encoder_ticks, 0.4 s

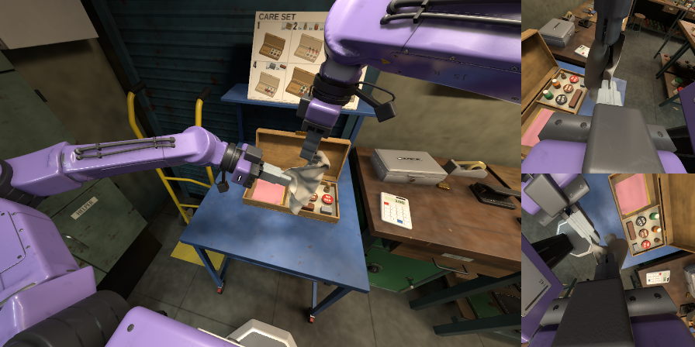R joints 154 6 51 77 11 -102 -1, 457 6 1179, 2 12 -99, 98 -18 0, 3. L joints 132 65 59 126 -15 -35 -44, 434 48 1106, 17 -91 -39, -98 -18 0, 2. Torso joints 691. Base. Camera 129 23 1411, 69 20 -69, 27 -96 0
3795,2120,2632,2926,2176,892,2032,3,3554,2786,2721,3479,1878,1644,1548,2,691,0,0,2048

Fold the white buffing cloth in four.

3797,2230,2639,3040,2112,1032,1940,1,3674,2678,2696,3358,1916,1392,1716,2,691,0,0,2048
